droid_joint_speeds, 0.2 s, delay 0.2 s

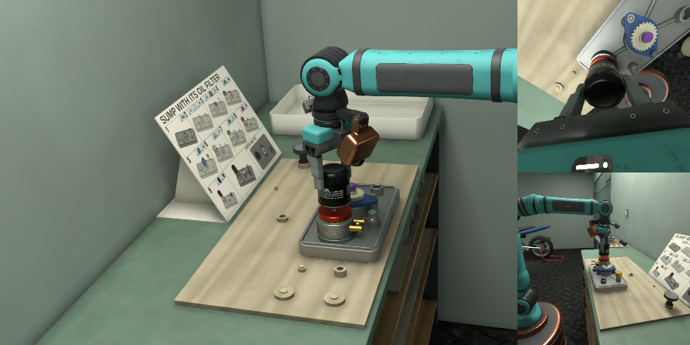R joints 15 -4 96 0 88 -156, 597 -142 177, 0 0 -100, -63 -78 0, 66. Camera 385 1150 788, 25 -88 -41, -97 -23 -10

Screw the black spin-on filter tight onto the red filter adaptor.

[0.00, 0.00, 0.03, 0.00, -0.02, 0.00, 0.49]
